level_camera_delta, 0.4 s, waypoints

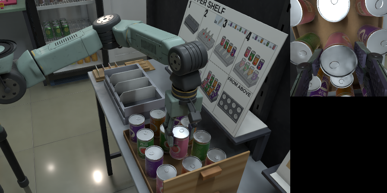R 92 524 529, -1 100 0, -97 -1 -26, 51. Base. Camera 655, -1 59 81, 100 1 0

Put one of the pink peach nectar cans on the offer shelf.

R475435548500507500490 B500500500
